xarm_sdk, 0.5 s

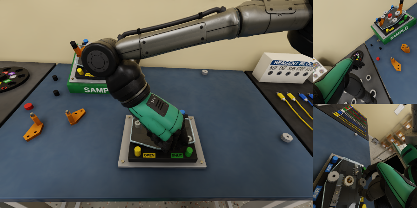R 365 -110 70, -2 -2 -100, -56 -83 3, 30, tips 15 24 124, 23 69 125, 6 69 125, -10 40 66, -22 39 60. L 497 346 154, 0 0 -100, -99 17 0, 96, tips 15 12 123, 21 -106 124, 4 -106 125, -13 -107 122, -28 -104 102. Base. Head -16 32. Camera 176 -24 379, 69 -23 -69, -26 -96 6
right.set_servo_cartesian([365.5, -110.3, 70.3, 178.5, 0.6, -33.8])
right.set_gripper_position(265)
right.move_thumb(15.1, 24.4, 124.3)
right.move_index(23.2, 69.5, 125.1)
right.move_middle(6.4, 69.1, 125.1)
right.move_ring(-10.0, 39.7, 65.8)
right.move_little(-21.6, 38.8, 59.7)
left.set_servo_cartesian([496.7, 346.2, 154.3, 180.0, 0.1, -99.6])
left.set_gripper_position(850)
left.move_thumb(15.0, 12.1, 123.0)
left.move_index(21.1, -105.7, 124.2)
left.move_middle(3.9, -106.4, 125.5)
left.move_ring(-12.5, -106.9, 121.5)
left.move_little(-28.1, -104.4, 102.2)
base.move(0.0, 0.0, 0.0)
head.move(-15.6, 32.0)

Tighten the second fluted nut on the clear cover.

right.set_servo_cartesian([366.6, -111.9, 70.5, 178.4, 0.1, -29.0])
right.set_gripper_position(211)
right.move_thumb(15.1, 29.4, 124.3)
right.move_index(23.3, 65.5, 125.1)
right.move_middle(6.4, 64.1, 125.1)
right.move_ring(-10.0, 39.6, 65.8)
right.move_little(-21.4, 38.9, 59.9)
left.set_servo_cartesian([496.2, 346.1, 153.8, 179.9, 0.1, -99.6])
left.move_thumb(15.0, 12.0, 123.1)
left.move_middle(3.9, -106.3, 125.5)
head.move(-15.8, 31.9)
